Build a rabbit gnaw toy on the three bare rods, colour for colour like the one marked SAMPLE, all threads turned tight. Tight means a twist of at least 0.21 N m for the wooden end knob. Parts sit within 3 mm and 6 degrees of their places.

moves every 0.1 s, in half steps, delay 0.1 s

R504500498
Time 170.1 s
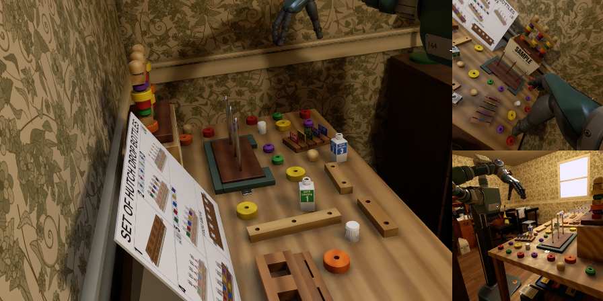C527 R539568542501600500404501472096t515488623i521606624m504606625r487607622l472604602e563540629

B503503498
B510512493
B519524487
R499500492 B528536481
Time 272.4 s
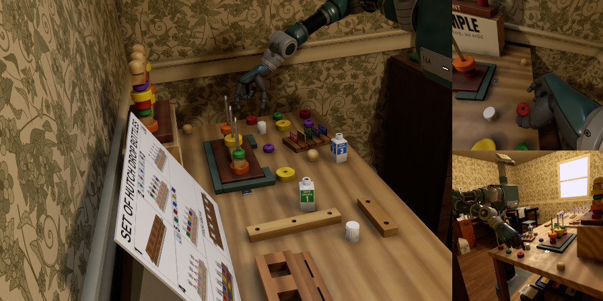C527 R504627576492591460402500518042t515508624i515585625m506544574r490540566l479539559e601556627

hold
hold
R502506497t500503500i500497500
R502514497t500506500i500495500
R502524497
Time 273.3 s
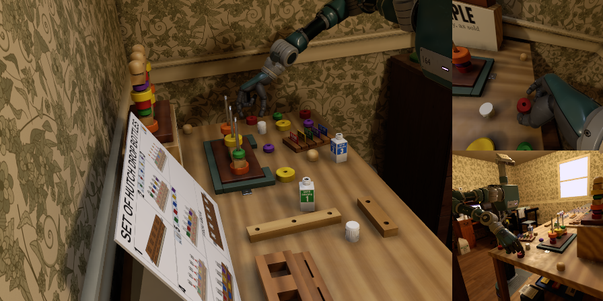C527 R504635576492591460402500519030t515515624i515577625m506544574r490540566l479539560e598558626

R501514498t500504500i500495500
R503504500t500504500i500495500
Rt500504500i500495500
R502500497t500504500i500494500
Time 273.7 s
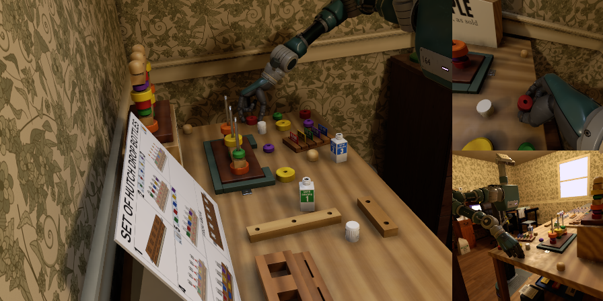C527 R504638576492591460402500519024t515519624i515572626m507544574r490540566l479539560e598558626

Rt500504500i500494500
Rt500501500i500497499
Rt500506499i501494498m500500499r500500498l500500499
R504498498t501511498i502490497m500500497r500500497l500500497
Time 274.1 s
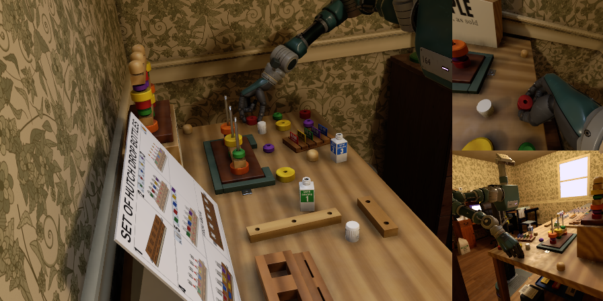C527 R504638576492591460402500519021t515520624i515569626m507544574r490540566l479539560e597558626

R502486497t501512498i502490498
R502472494i501489498m500500497r500500497l501500497
R503454482500502500500m500500497r500500497
R504442466500504500500m500500497l501501498
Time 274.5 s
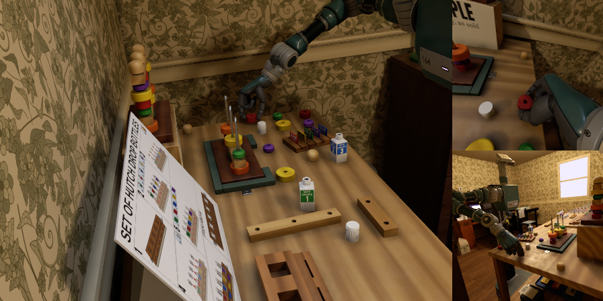C527 R504635575492591460402500519019t515522624i515568625m507544570r490540562l479539556e598558626

R503432441500508500500m500500497r500500497l500500498
R501430417500510500500
R503430394500514500500m500500497r500501497l500500498
R503432379500520500500e426508476
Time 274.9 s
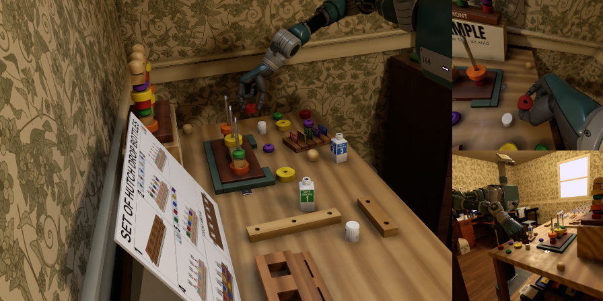C527 R503620559489591461404500527019t515522624i515567625m507544567r490540559l479539553e594558625

R506434371500522500500m500500497l500501498e404504463
R507436367500524500500r500501499e387504448
R510436369500524500500e379498433
R512434371500524500500m500501499r499501499l500501499
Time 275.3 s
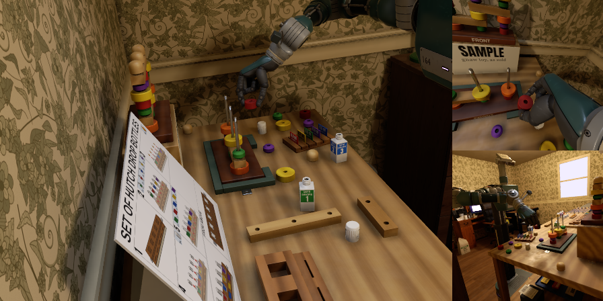C527 R503608537483591463409500540019t515522624i515567625m507544564r490541557l479540552e578559619

R506434371501522498500
R500440370501520498500
R485452376500518500500r500502499l500501500e398482375
R476466386500514500500e420484381
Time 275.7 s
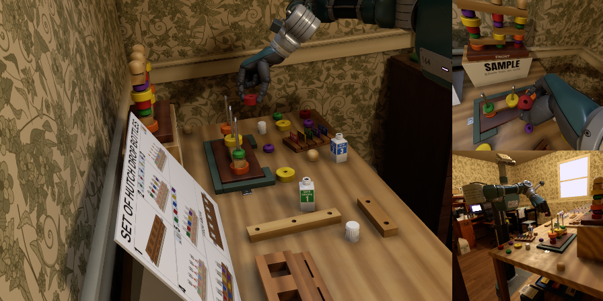C527 R503596511478591466416500554019t515522624i515567625m507545563r490542556l478541551e552557598

R473480414500510500500e449490409
R480490442500506500500e470496439
R491498474e487500471
R499498492
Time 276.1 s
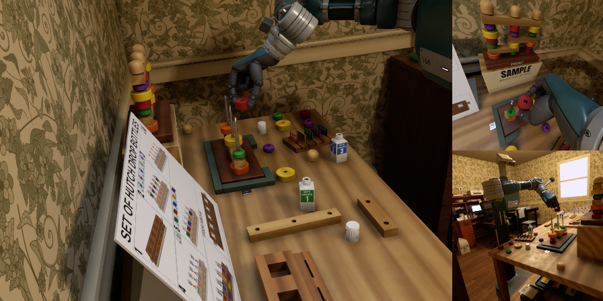C527 R497592495476592468419500559019t515522624i515567625m507545563r490543556l478542551e539554579

hold
hold
R502500497
hold
R502500497
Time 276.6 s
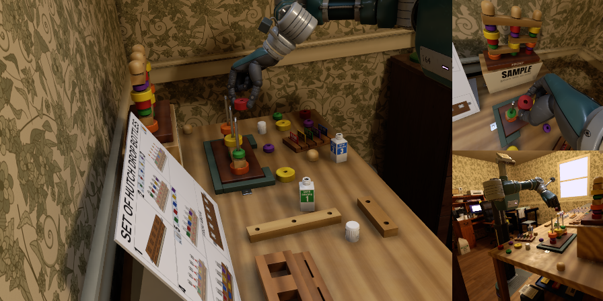C527 R497592495476591467419500559019t515522624i515567625m507545563r490543556l478542551e539554577

hold
hold
R492502484
R484504471
R480506466
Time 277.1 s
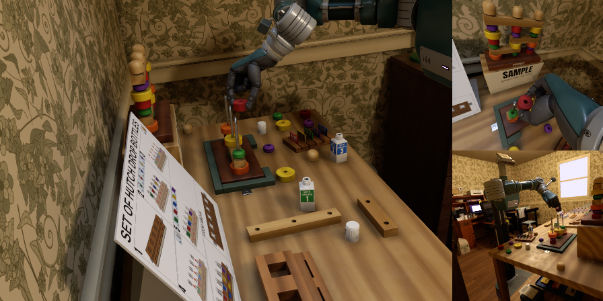C527 R495593494476591467419500559019t515522624i515567625m507545563r490543556l478542551e539554577

R484506474
R492508487t500512497
R499510494
R503514500
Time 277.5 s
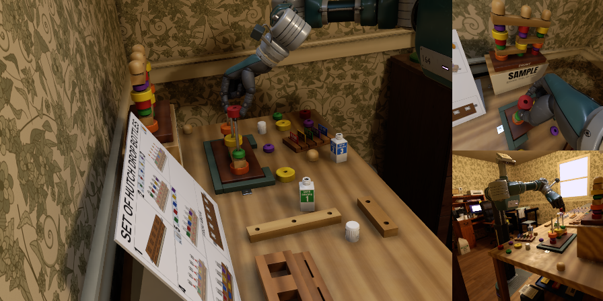C527 R492594489476592468419500559019t515522624i515568626m507545563r490543556l478542551e537555572

R504524498
R501550498
R502576497
R501592498
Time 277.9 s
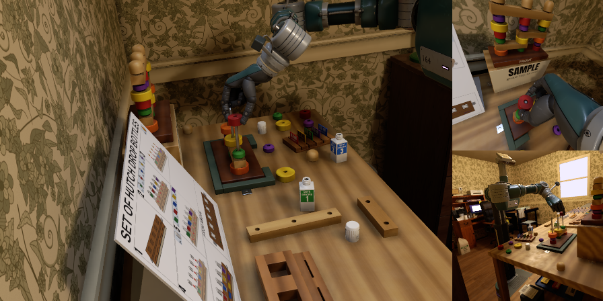C527 R492602489476591467419500559019t515522624i515568626m507545563r490543556l478542551e537559572

R501588498
R503562500e501526498
R503532500e500514500
R501508498e498502499
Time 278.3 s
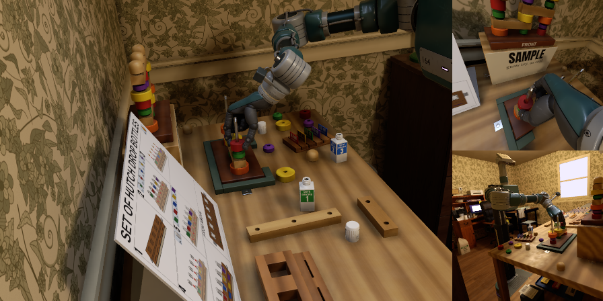C527 R492618489476591467419500559019t515522624i515568626m507545563r490543556l478542551e537568571

Re500500500
hold
hold
hold
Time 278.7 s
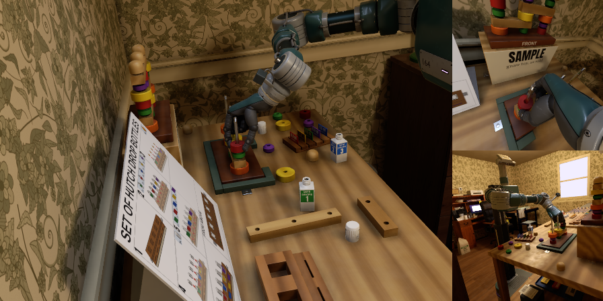C527 R492618489476591467419500559019t515522624i515568626m507545563r490543556l478542551e537568571

hold
R503500500
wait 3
R503502500t500505499i501494499
Rt500499500i500499500
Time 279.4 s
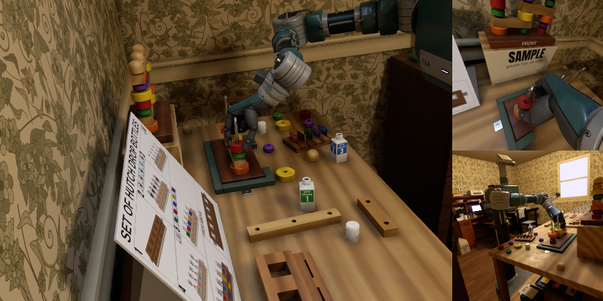C527 R492618489476591467419500559019t515522624i515568626m507545563r490543556l478542551e537568572

Ri500501500
R506498499t500499500i500502500
R516484504t500499500i500502500
R538468505500498500500t500497500i500503500
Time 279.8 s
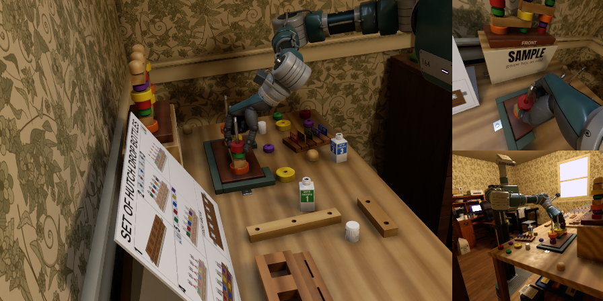C527 R493618490476591467419500559022t515520624i515570626m507545563r490543556l478542551e538567572

R571460490500492500500t500492500i500510499m500499504r500498503l501498502
R597460468500486500500t500494500i500509499m500498507r500499503l500499503e495488487
R589472455500486500500t501497500m500498507r500498506l501498506e490490473
R560486457i500501500m499500506l500500504
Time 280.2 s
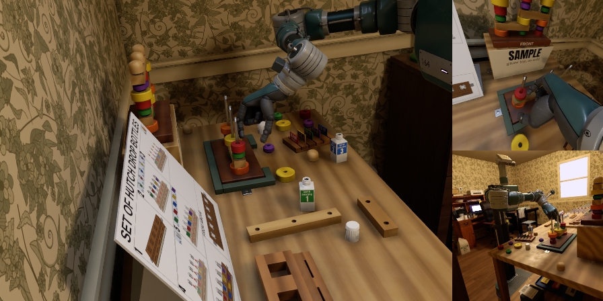C527 R505611488477591466417500555032t515514624i515579625m507543567r490542558l478541553e537566572

R531498473500496500500m499501504l500500502
R512498487500498500500m500501503r500500502l500500502
R504498498r500500502
Rm500500501r500500502
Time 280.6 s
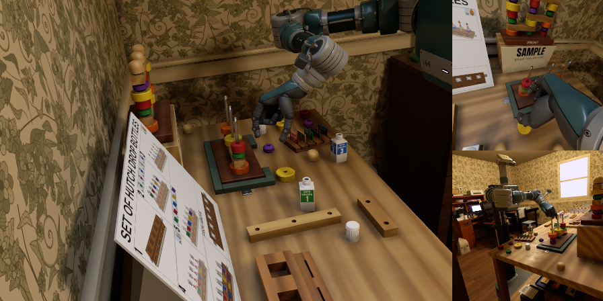C527 R512610482479591465415500552033t515514624i515580625m506544573r490541563l478540557e536565567

Rr500500502l501500501
hold
Rt500499501i501501501m500500501
Rt499494502i502508502m500501512
Rt499485501i505514501m499510532
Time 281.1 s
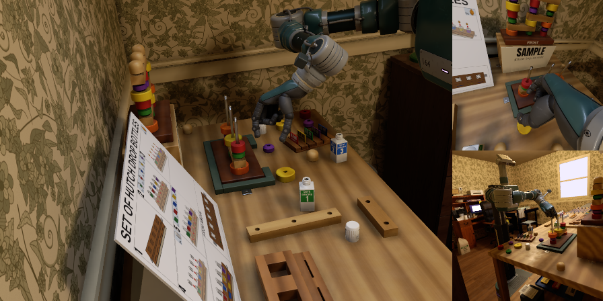C527 R512609482479591465414500552034t515513625i515581626m506543575r490541565l479540559e536565567

Rt500479499i507521499m499539546r500499501l500499501
Rt501481497i506518497m501559536
Ri504511498m501544517
Rm501524502
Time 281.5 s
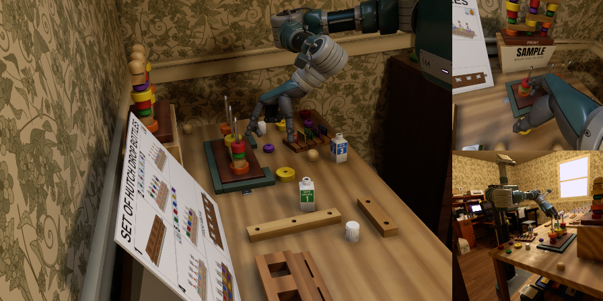C527 R512609482479591465414500552090t515491624i522603625m506590626r490540566l479539560e536565567

Rm500510499
hold
hold
hold
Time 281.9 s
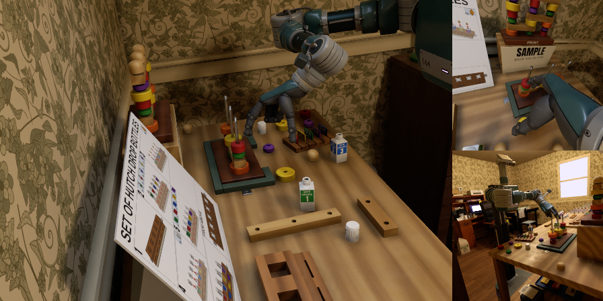C527 R512609482479591465414500552096t516488623i524606624m506606625r490540566l479539560e536565567

hold
R519500487500498500500t499509501i500493501m500496500
R539500474500492500500t499515501i500487501m500490500
R568502453502480501500t500517501i500485501m500487500
R586508439502470501500t500515500i500487500m500487500e491506451
R601524425500458500500t500513500i500488500m500487500e492508443
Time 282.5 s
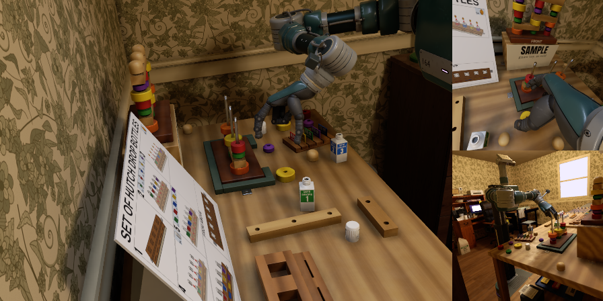C527 R519610477481591464411500546078t515502624i523593625m506596625r490540566l479539560e535566563

R605536418500450500500t500506500i500489500m500488500
R607544417500444500500t500505500i500495500m500494500
R605544418500444500500i500497500m500495500
R600546422500450500500t500502500m500499500e502522435
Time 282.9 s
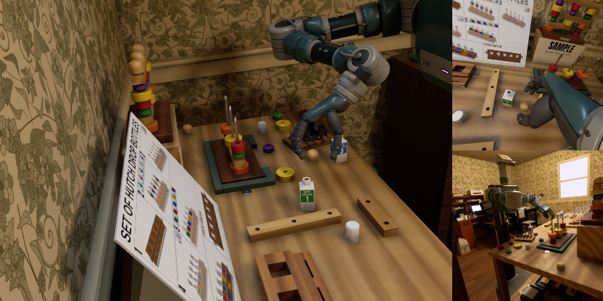C527 R543617459495591460401499510052t515514624i523580625m506582625r490540566l479539560e533572548

R591546428500458500500t500506500i500496500m500497500r500500498l500500498
R568542446500472500500t500499500i500499500m501500500r500500499l501500500
R544534465500484500500t500504500i500497500m500497500l500500499
R520518485t500498500i500501500m500499500r500500501l500500501
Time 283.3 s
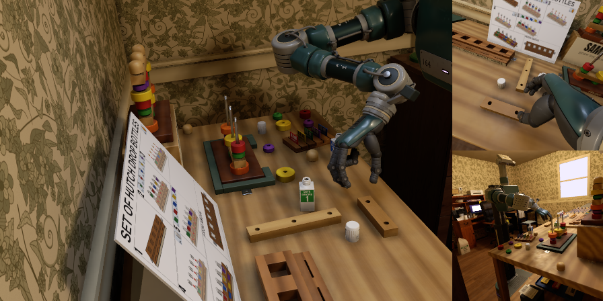C527 R558625447505591460401499486046t515518624i523577625m506580625r490540565l479539559e534575538

hold
hold
hold
hold
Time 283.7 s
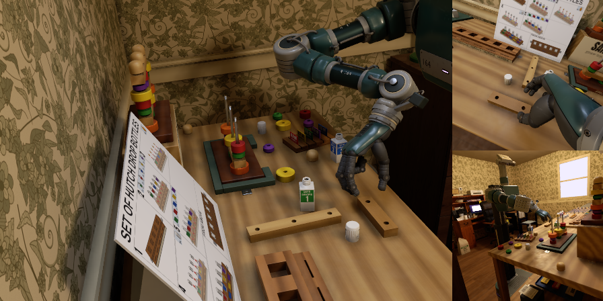C527 R561627445506591460401499483047t515516624i523578625m506578625r490540566l478539560e534577535

hold
R504520501t500504500i500495500m500495500
R506540502
R506548502t500504500i500495500e505522503
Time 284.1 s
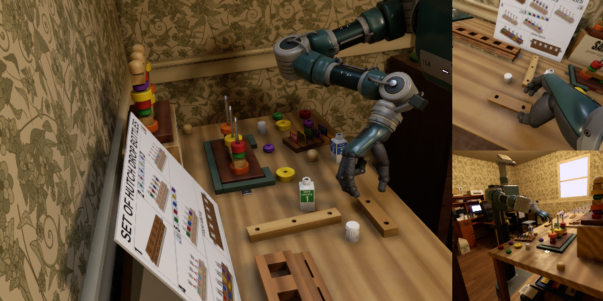C527 R561630445506591460401499483043t515517624i523575625m506576625r490540566l478539560e535578536

R503540500t500504500i500495500m500495500
R504526498i500495500
R503514500t500503500i500495500m500496500
Rt500503500i500495500m500496500
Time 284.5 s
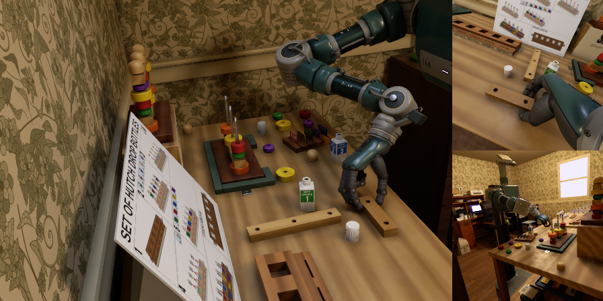C527 R562637445506591460401499483033t515522624i523569625m506570625r490540566l478539560e536582536

R501502498t500504500i500495500m500496500
Ri500495500m500496500
Rt500499500i500500499m500496500
Ri500501499m500498500
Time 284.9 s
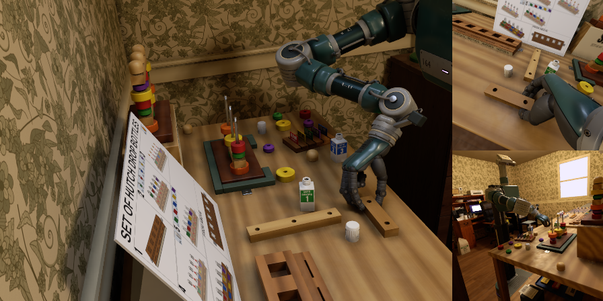C527 R561637445506591460401499483028t515523624i524566626m506566625r490540566l478539560e536582536

Rt501509499i499494499m500497499r500500499l500500499
R503500500t501518496i499490498m500495498r500500497l501500497
R503490500t501512498i499493499m500497499
R503476500t501513497i499493498m500496498r500500497l501501497
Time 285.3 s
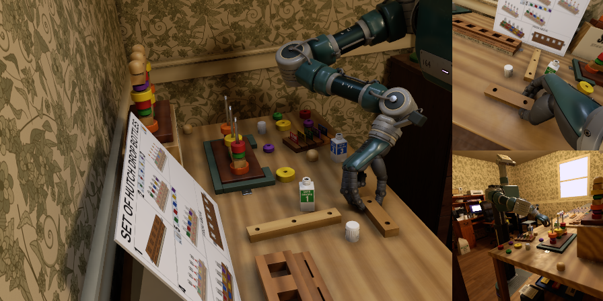C527 R562637445506591460401499483026t515524624i524565626m506565625r490540564l479539557e536582536

R501456498t501515497i499491498m500494498r500500497l501501497
R501444498t501516496i499490497m500494497r500500497e491466499
R503444500t502518495i499489497m499493497r500500497l500500498e491466499
R504454498m499492497r500501497l500500498e492470497
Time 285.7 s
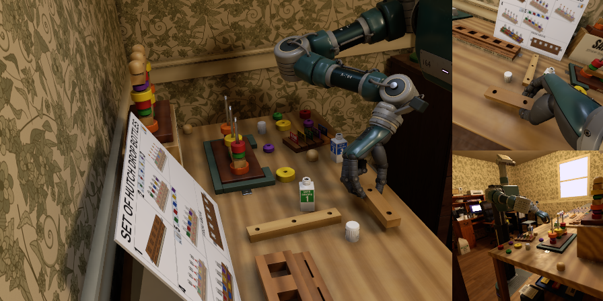C527 R561628445506591460401499483025t515525624i524564626m507565625r490540560l479540554e535579536

R504474498t502519495l500500498
Rr500501498l500501498
Rt503519495i498489497
Rt503520495r499501498
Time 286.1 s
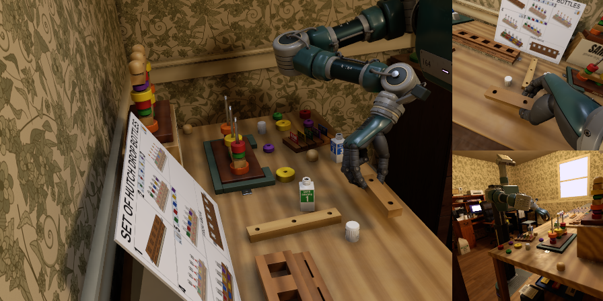C527 R562623445506591460401499483025t515525624i524564626m506565625r490541558l479540552e534575535

R500498500i498488496l500501499
R497490505t503521494m500492497r500501499
R490480515r500502499
R478474531t503522494m500491497
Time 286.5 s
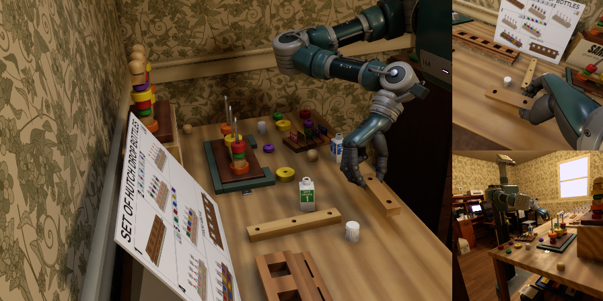C527 R561622446506591460401499483025t515525624i524564626m506565625r490542556l478542551e534574536

R465470546i498487496
R452466564t503523493e494464601
R440462580e504456621
R429460592t503524493e517450645
